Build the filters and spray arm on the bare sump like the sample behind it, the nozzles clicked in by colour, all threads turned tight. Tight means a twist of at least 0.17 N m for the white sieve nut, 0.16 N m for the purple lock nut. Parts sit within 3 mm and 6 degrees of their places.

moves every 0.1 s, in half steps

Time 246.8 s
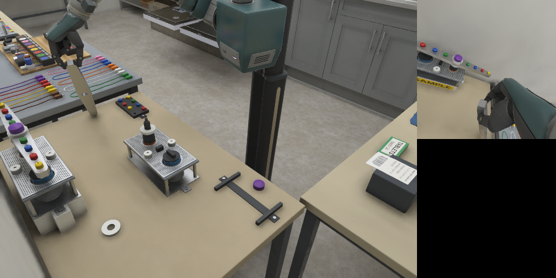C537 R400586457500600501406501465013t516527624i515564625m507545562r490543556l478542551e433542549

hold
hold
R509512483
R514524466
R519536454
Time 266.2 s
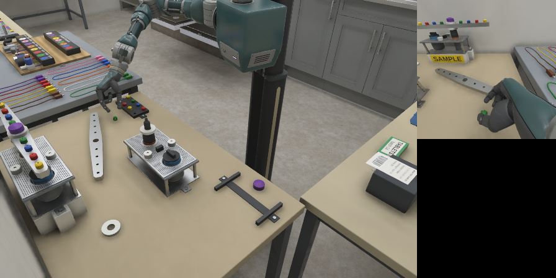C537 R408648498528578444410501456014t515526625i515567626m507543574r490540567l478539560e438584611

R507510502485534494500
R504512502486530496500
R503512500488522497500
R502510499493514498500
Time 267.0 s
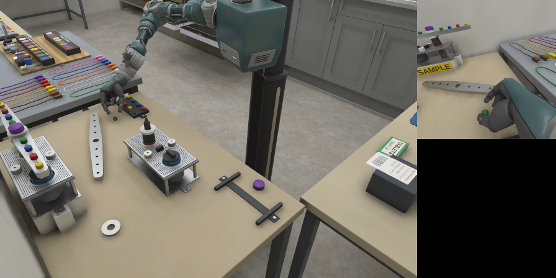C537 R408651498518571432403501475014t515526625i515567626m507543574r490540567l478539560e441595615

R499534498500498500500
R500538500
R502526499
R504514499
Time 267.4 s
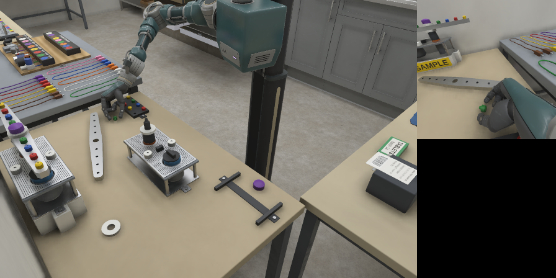C537 R408658498519571432404501474014t515526625i515567626m507543574r490540567l478539560e441598614

hold
hold
Rt499505500i500496500
Rt500507500i501494500
Ri501493500
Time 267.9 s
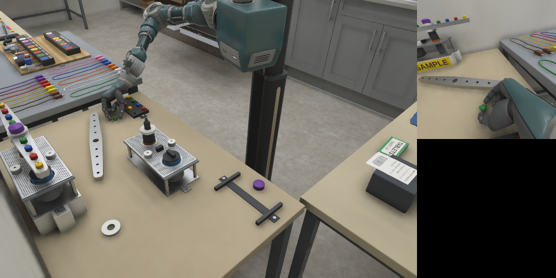C537 R408658498519571432404501474009t515530625i515565626m507543574r490540567l478539560e441598614

Rt500506500i501493500
R502500499t499505500i500493500
Rt500502499i500497499
Rt500506498i501494498m500500499r500500499l500500499
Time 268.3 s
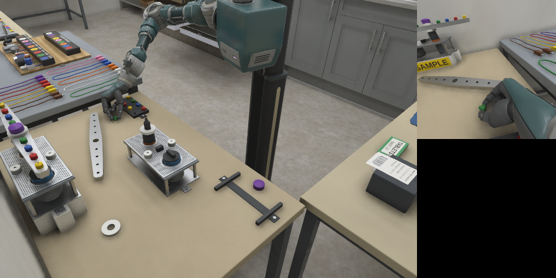C537 R408658498519571432403501474004t515533625i516560627m507543574r490540567l478539560e441598614

Rt500510496i501490496m500500497r500500497l501500497
Rt500509497i501492497
Rt500505498i501495498m500500497r500500497
Rt500504499i501496499m500500497r500500497l500500498
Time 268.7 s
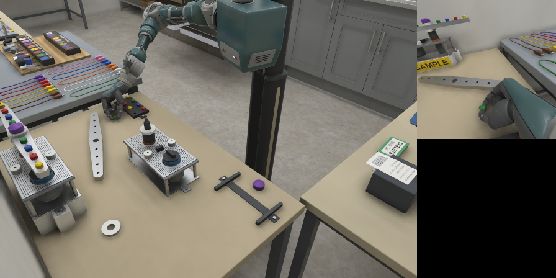C537 R407658498519571432403501474003t515533624i516559625m507543571r490540564l479539557e441598614

Rm500500497
Rr500501498l500501498
R502498499
R502488499e497488500
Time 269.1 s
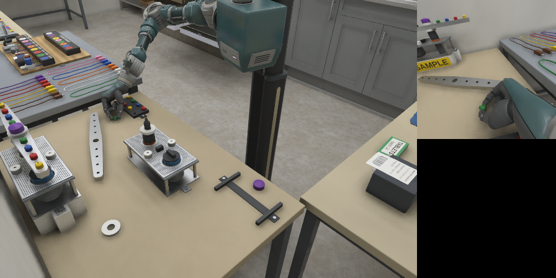C537 R407658498519571432403501474004t515533624i516560626m507543568r490541561l479540555e441598614

R502478499501500502500e497480502
R503472498512498506500
R508474497525496508500
R512478496533494509500
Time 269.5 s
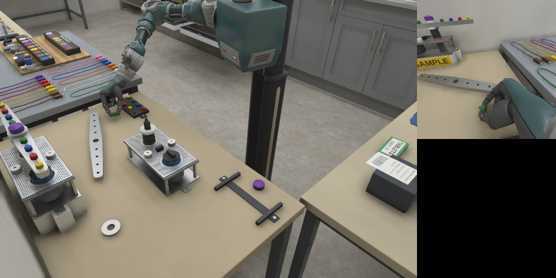C537 R408653498517579441404500472004t515533624i516560626m507543568r490541561l479540555e439593612

R516482498536494510500
R519486498537492511500
R519488498537492511500
R520492497537494511500e473474460
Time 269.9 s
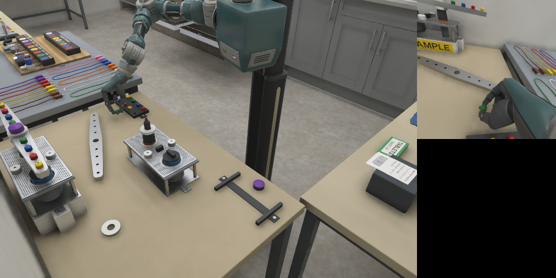C537 R411651499513592464405501468004t515533624i516560626m507543568r490541561l479540555e435588606

R522494498537494511500
R522494498537494514500
R522496498537494514500
R522496498537494514500
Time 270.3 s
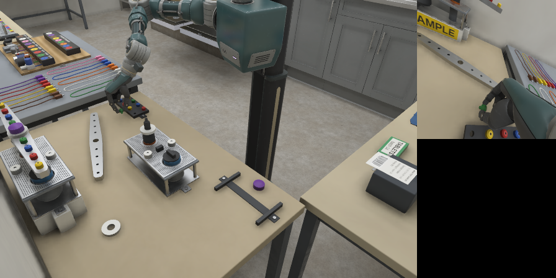C537 R414651500506599487406500465004t515533624i516560626m507543568r490541561l479540555e429584596

R522496498536494513500
R522498498534492514500
R522500498535492515500e480482434
R522500498537494517500e482480430
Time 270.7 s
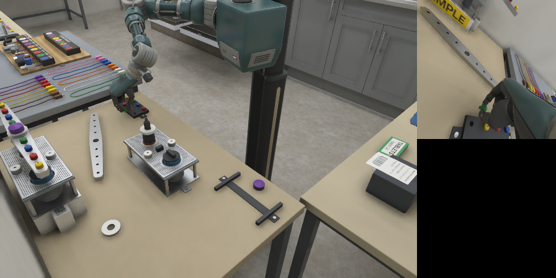C537 R418651501494599515408500460004t515533624i516560626m507543568r490541561l479540555e425581584

R522500498535494515500e487486423
R522502498535494515500e490490426
R522500498535494515500t501505499
R523500500534494517500
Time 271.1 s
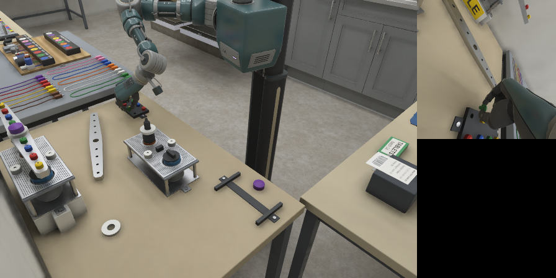C537 R422651501482591538410501456004t515533624i516560626m507543568r490541561l479540555e423578568

R523502500535494518500
R523502500535494518500e503496421
R523504500534494517500e508488420
R518508501527494514500e511482427
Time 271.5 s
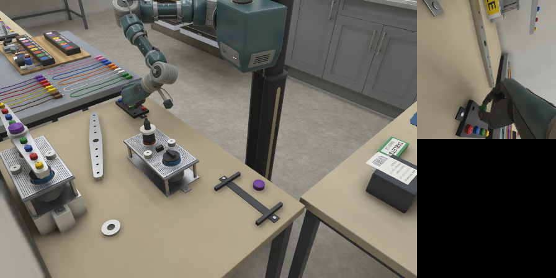C537 R426651502470576557412500453003t516533624i516560626m507543568r490541561l479540555e423577552

R513510500522496511500e511492443
R507506499512498506500e508498465
R506504501504500502500
hold
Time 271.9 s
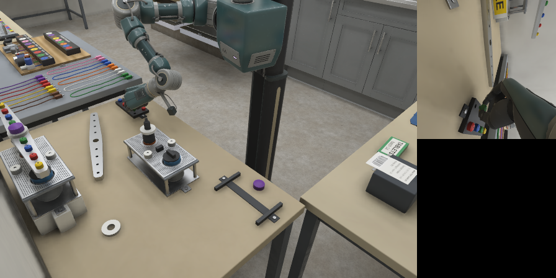C537 R427652503466571562413500452003t516533624i516560626m507543568r490541561l479540555e425576544

hold
R503510500500500503500
R503518500498500507500
R501520502
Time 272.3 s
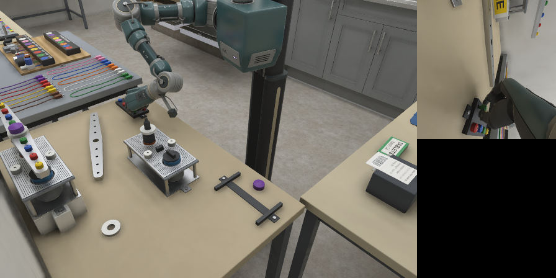C537 R427655503464570561413497452003t516533624i516560626m507543568r490541561l479540555e425577543

R500514500500500503500
R502508499
hold
hold
Rt501503499i500497499
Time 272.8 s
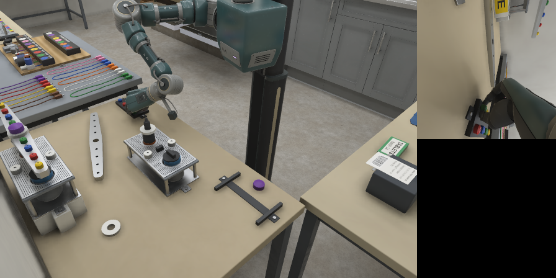C537 R426656503464570562412497452003t515533624i516560626m507543568r490541561l479540555e425579543

Rt501500500i501500500
Rt500499500i500501500
Rt500498500i500502500
Rt500498500i499503500
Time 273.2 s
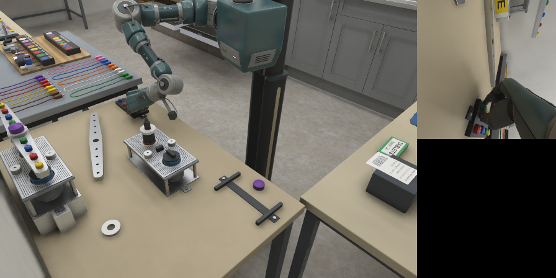C537 R426656503464570562412497452005t514531625i516560626m507543568r490541561l479540555e425579543

Rt501497500i500504500
Rt501493500i499509500m500500502r500500502l500500502
Rt502493500i500506500l500499503
Rt503493500m500500502l500498503
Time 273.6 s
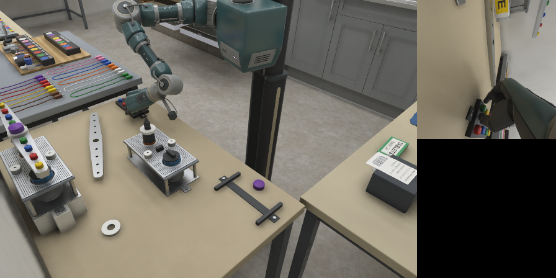C537 R426656503464570562412497452013t513527624i515567625m507543570r490541562l478540556e425579543

Rt503495500m500500502r500500502l500499503
Rm500500502r500500502
Rt503497501m500500502
Ri500499500m499500502r500500502
R503498500t504498501m499500502
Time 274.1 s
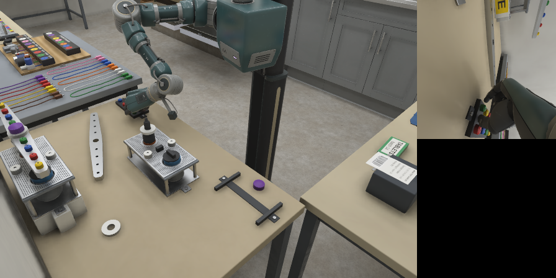C537 R426656503464570562413497452017t514524624i515568626m506543573r490541565l478539559e425579543

R503492500
R503482500t504499501
R502474499t502500500
R502468499t498503500
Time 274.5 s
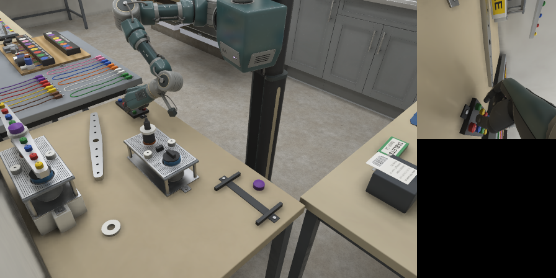C537 R426652503464570561413497452017t518523625i516567626m506543574r490541566l478539559e425577544

R502474499t498504500
Rt498503500
hold
R503500500
hold
Rt499499500i500502500m500500501
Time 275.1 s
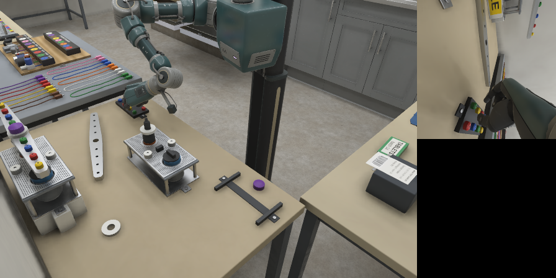C537 R426650503464570561413497452014t515526625i516567626m506543574r490541566l478539559e425575545

Rt499491501i500511502m500501512
Rt499478502i503524502m499512533
Rt500468499i507532499m498542547
Rt501471497i506526497m499555539
